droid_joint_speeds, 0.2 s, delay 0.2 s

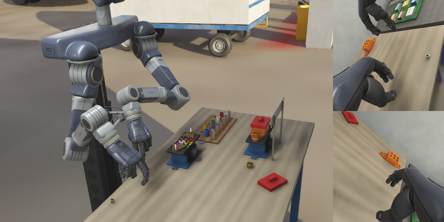R joints 89 25 -51 116 40 -95 -19, 383 -393 1006, 0 0 -100, 100 1 0, 69, tips 15 5 125, 24 88 126, 6 89 126, -10 40 66, -21 39 60. L joints -27 49 -67 91 15 -88 57, 292 -231 978, 0 1 -100, -76 65 1, 24, tips 15 -27 124, 24 -66 125, 6 -67 125, -10 -40 66, -22 -39 59. Torso joints 666. Base. Camera 992 -1176 1668, -47 79 -40, 87 48 -7

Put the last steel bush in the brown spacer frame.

[0.00, 0.00, 0.00, 0.00, 0.00, 0.00, 0.00, 0.28, 0.000, 0.000, 0.000, 0.000, 0.000, 0.000, 0.000, 0.000, 0.000, 0.000, 0.000, 0.000, 0.000, 0.000, 0.000, -0.58, 0.26, 0.13, -0.89, 0.22, 0.67, -0.37, 0.75, 0.000, 0.000, 0.000, 0.000, 0.000, 0.000, 0.000, 0.000, 0.000, 0.000, 0.000, 0.000, 0.000, 0.000, 0.000, 0.000, 0.000, 0.000, 0.00]
